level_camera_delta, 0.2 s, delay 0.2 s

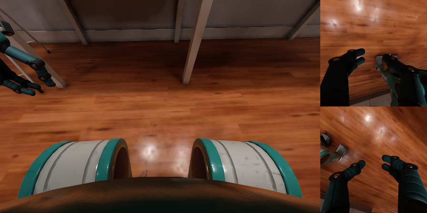R 330 48 212, 0 100 -1, 76 0 65, 38, tips 0 -28 145, 12 27 147, -12 27 147. L -319 223 211, 29 95 -14, 96 -28 10, 40, tips 0 30 145, 12 -28 146, -12 -28 147. Base. Head 0 57. Camera 583, 0 84 54, 100 0 0

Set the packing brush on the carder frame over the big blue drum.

R500500500t500500500i500499500m500500500 L526577459479468497501t500500500i500500500m500500500 B500500500
